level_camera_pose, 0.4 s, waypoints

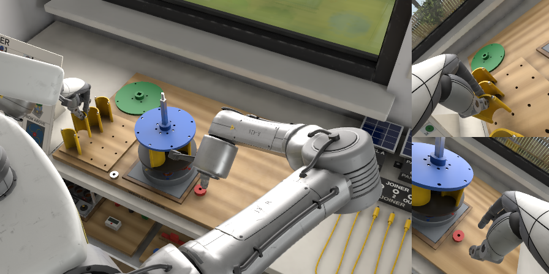R 2 946 789, -16 98 6, 33 0 95, 23, tips 14 24 134, 16 78 136, 7 46 80, -11 43 71. L -354 965 1037, 2 100 4, -47 4 -88, 0, tips 17 -41 134, 18 -55 135, 7 -47 72, -11 -44 63. Camera 1086, 0 72 70, 100 0 0
R501737447484598506533500595023t500500500i500500500m500500500r500500500 L411741509502600504453504412000t500500500i500500500m500500500r500500500

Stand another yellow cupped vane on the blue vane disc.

R501737447483598506533500594023t500499500r500500499 L427727505501600504465504406000t501488496i502513495m500500497r500499498
